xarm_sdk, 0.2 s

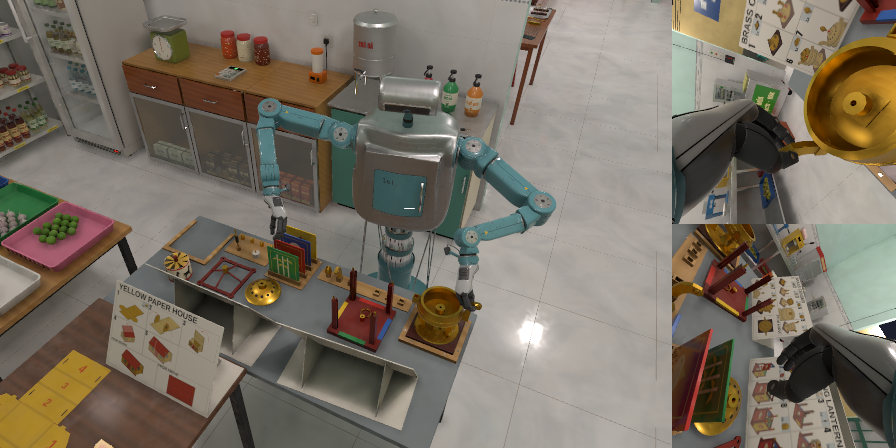R 432 -394 248, 38 -13 -92, 68 71 18, 28, tips 15 25 124, 20 68 125, 4 68 125. L 524 319 191, 8 43 -90, -98 19 0, 8, tips 15 -33 124, 22 -56 125, 4 -56 125. Base. Camera 1635 196 1404, -73 -22 -64, -28 96 -1
right.set_servo_cartesian([431.6, -394.1, 247.5, 168.8, 20.9, 132.5])
right.set_gripper_position(245)
right.move_thumb(14.9, 25.3, 124.0)
right.move_index(20.5, 67.9, 124.9)
right.move_middle(3.8, 68.0, 125.4)
left.set_servo_cartesian([524.3, 319.1, 191.0, 179.9, 26.0, -101.0])
left.set_gripper_position(72)
left.move_thumb(14.8, -32.9, 124.2)
left.move_index(21.5, -56.1, 125.1)
left.move_middle(4.0, -56.0, 125.3)
base.move(0.0, 0.0, 0.0)

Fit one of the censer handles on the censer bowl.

right.set_servo_cartesian([431.7, -393.9, 247.5, 168.8, 20.9, 132.5])
right.set_gripper_position(248)
right.move_thumb(14.9, 25.4, 124.0)
left.set_servo_cartesian([524.4, 319.1, 190.7, 179.9, 26.0, -101.0])
left.set_gripper_position(112)
left.move_thumb(14.8, -30.1, 124.3)
left.move_index(21.4, -58.6, 125.2)
left.move_middle(4.1, -58.6, 125.4)
base.move(0.0, -0.1, 0.0)
